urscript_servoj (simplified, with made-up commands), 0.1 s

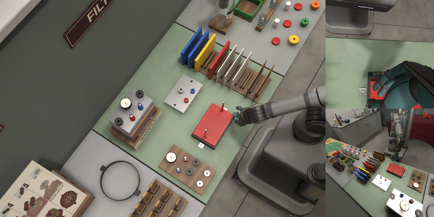R joints -18 -12 22 133 -19 46 -80, 347 124 885, 66 -51 -55, -26 53 -81, 15, tips 13 26 104, 18 54 105, 4 54 105. Torso joints 431. Base. Camera 220 682 2215, 28 -28 -92, -83 -56 -8
servoj([-0.3056, -0.2026, 0.3777, 2.3277, -0.3332, 0.7944, -1.4047])
rq_move(206)
set_thumb([0.013, 0.026, 0.104])
set_index([0.018, 0.054, 0.105])
set_middle([0.004, 0.054, 0.105])
set_torso([0.431])
set_base([0.000, 0.000, 0.0000])

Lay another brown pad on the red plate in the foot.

servoj([-0.2537, -0.3005, 0.2286, 2.3579, -0.0939, 0.7527, -1.3757])
rq_move(207)
set_base([0.000, 0.000, 0.0001])
